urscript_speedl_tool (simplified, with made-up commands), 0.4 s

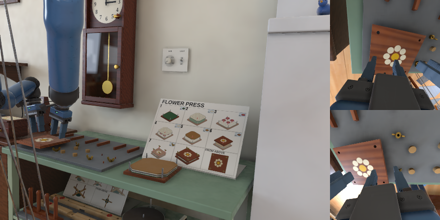R -485 283 1226, -18 98 10, 86 21 -47, 47. L -610 282 1291, 19 98 -10, 86 -21 -46, 47. Base. Camera 1105, 1 12 99, 100 -5 0

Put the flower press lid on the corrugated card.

right: speedl(in_tool([-0.003, -0.046, 0.009, 0.00, 0.00, 0.00]), a=5)
right: rq_move(129)
left: speedl(in_tool([-0.003, -0.047, -0.009, 0.00, 0.00, 0.00]), a=5)
left: rq_move(129)
set_base([0.000, 0.000, 0.000])
